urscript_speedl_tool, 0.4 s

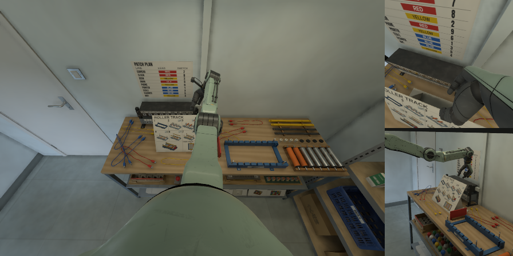R -4 637 707, -43 80 -40, 0 45 89, 24, tips 19 26 148, 20 86 150, 8 53 90, -14 49 80. Base. Head 2 51. Camera 948, 0 78 63, 100 0 0

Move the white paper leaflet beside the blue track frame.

speedl(in_tool([0.063, -0.004, 0.102, 0.15, 0.10, 0.04]), a=5)
rq_move(201)
set_thumb([0.000, 0.000, 0.000])
set_index([0.000, 0.000, 0.000])
set_middle([0.000, 0.000, 0.000])
set_ring([0.000, 0.000, 0.000])
set_base([0.000, 0.000, 0.000])
set_head([0.00, 0.00])
